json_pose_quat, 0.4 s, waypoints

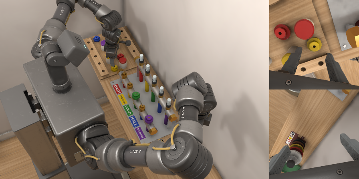R 405 -335 387, 0 0 -100, 76 65 0, 110. L 415 357 85, 0 0 -100, -65 -76 0, 52. Base. Camera -54 -722 1422, 28 51 -81, 87 -50 -1
{"right": {"position": [0.405, -0.335, 0.387], "rotation": [0.000, -0.420, -0.907, 0.001], "gripper": 0.110}, "left": {"position": [0.415, 0.357, 0.085], "rotation": [0.001, 0.937, -0.348, -0.001], "gripper": 0.052}, "base": [0.000, 0.000, 0.000]}

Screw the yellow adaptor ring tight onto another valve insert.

{"left": {"position": [0.414, 0.357, 0.022], "rotation": [0.000, 0.936, -0.352, 0.003]}}
